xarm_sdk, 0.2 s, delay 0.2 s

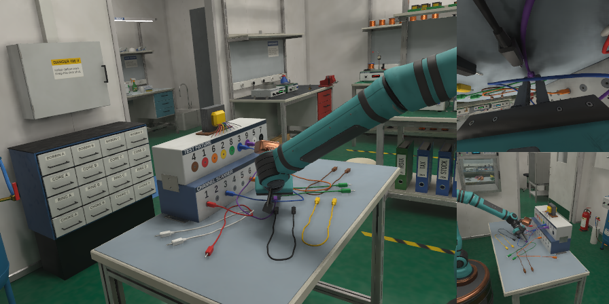R 642 -75 20, 44 -60 -67, 81 59 0, 12. Camera -41 804 481, 68 -68 -26, -72 -69 -9
arm.set_servo_cartesian([642.1, -75.3, 20.5, 179.8, 48.3, 125.9])
arm.set_gripper_position(90)

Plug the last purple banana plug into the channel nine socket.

arm.set_servo_cartesian([632.7, -74.3, 59.8, 180.0, 48.2, 129.1])
arm.set_gripper_position(0)
